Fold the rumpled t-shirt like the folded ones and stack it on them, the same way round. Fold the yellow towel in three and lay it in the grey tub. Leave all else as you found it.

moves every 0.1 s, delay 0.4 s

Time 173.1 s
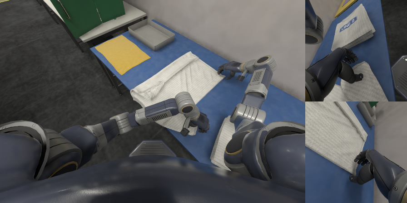C562 R628641374518597517438498579050t514514624i521579625m504579625r487580621l473581610e598600282 L559641279500600500405500532050t515486624i521421625m504421625r487420622l472419610e464618279 E500562

R499503499 L499505500
hold
L499499499
hold
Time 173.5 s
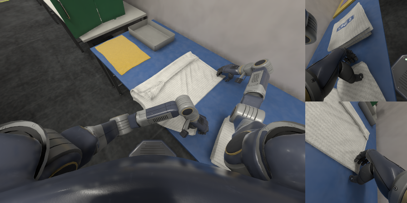C562 R628645374518597517438498579050t514514624i521579625m504579625r487580621l473581610e597601282 L559645278500600500405500532050t515486624i521421625m504421625r487420622l472419610e463619277 E500562

hold
hold
hold
R499498499
hold
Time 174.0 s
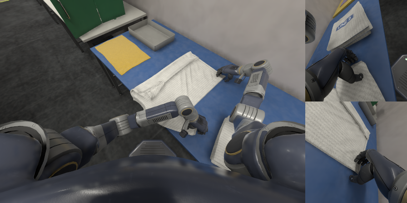C562 R628645374518597516438498579050t514514624i521579625m504579625r487580621l473581610e597601282 L559645278500600500405500532050t515486624i521421625m504421625r487420622l472419610e463619277 E500562

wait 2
R499499499 L499500499
R499501499 L499502499
R499502500 L499503499
R499502500 L499503499
R500502500 L499504499
Ri500501500 L499503500500501500500
R500502499 Lt500500501
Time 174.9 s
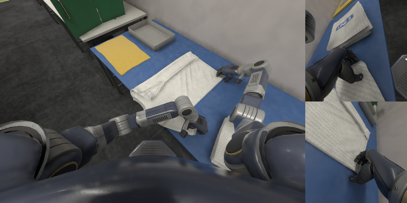C562 R628646374518597517438498579049t514514624i521579625m504579625r487580621l473581610e597600283 L559646279500600500405500532050t515486624i521421625m504421625r487420622l472419610e463619277 E500562

R500503499i500502500
Rt501500500
hold
Lt499501500
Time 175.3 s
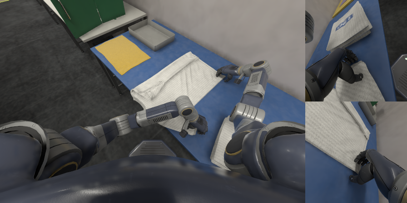C562 R628646375517597517438497579049t514514624i521579625m504579625r487580621l473581610e598600283 L559646279500600500406500533050t515485625i521421625m504421625r487420622l472419610e464619278 E500562

hold
Rt501504500i500498500m500499500r500494500l500494500 L498503500t500496500i500502500m500501500r500507500l500506500
R499503500t501518497i500491499m500495499 L497502500t501483497i500509499m501505499
R498503501t502530493i499485498m501492498 L497502500t500495500i500505500m500505500l500503499
R498503501t504541485i499477495m501488497r500496500l500497500 L497502500t500496500m500502500r500504500l500503500
R498502500t504534484i500478494m500487497r500494500l500495500 L497502500t501482496i500510498m500506499r500504500l500505500
Rt503520490i500483495m500488498r500492500l500493500 Lt503466487i499520495m500511497r500504500
R498502500t502513495i500485496m500491499r500492500l500492500 L497502499t504460481i499524492m501514496r500504500l501505500
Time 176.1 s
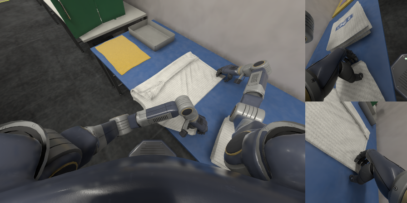C562 R628646375517597517438497579037t515524623i521575625m504576625r487575621l473576610e597600284 L559646279500600500405500533038t515478624i521426625m504424625r487426622l472424610e463619278 E500562

R497502501t501509498i499486497r500493500l500493500 L496501500t504472486i499518494m500512497r500506500l501505500
R497503501t502514494i499483495m500493499r500494500l500494500 L496501500t503480490i500517494m500509498r500506500l500506500
Rt501511495i500484495r500495500l500495500 L497502501i500519494m500507499r500506500l500506500
R498504501t503516491i500480493m500492498r500495500l500495500 L498503501t503479488i500521493m501508498r500505500l500506500
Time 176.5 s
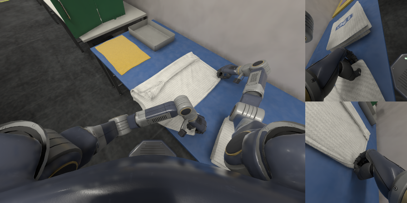C562 R628646376517597517438497579000t517551615i521562623m504562622r487566621l473569610e597600284 L558646279500600500406500533001t517453617i520439623m504435622r487431622l472429609e462620277 E500562

R497504501t502515492i500481493r500496500 L497504500t503478487i499522492m501508498r500505500l500505500
R496504500t503520488i499478491m501492497r500497500l500497500 L496504500t503477486i498523491m500509497r500504500l500504500
R497504500t503522487i499477490m501492497r500498500l500498500 L496504500m500509497r500503500
R497505500t503522486i498476490r500498500l500498500 L496504500t502476485i497524490r500503500l500502500
